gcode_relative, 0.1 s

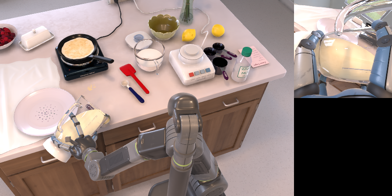R 389 411 82, 92 28 -27, 20 -93 -31, 150, tips 0 -73 149, 95 -6 140, -9 95 140, -74 0 147. Camera -367 368 1119, 61 -22 -76, -35 -94 0

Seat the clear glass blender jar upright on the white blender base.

G91 G1 X0.0 Y0.0 Z0.0 A0.0 B0.0 C0.0 S137.4
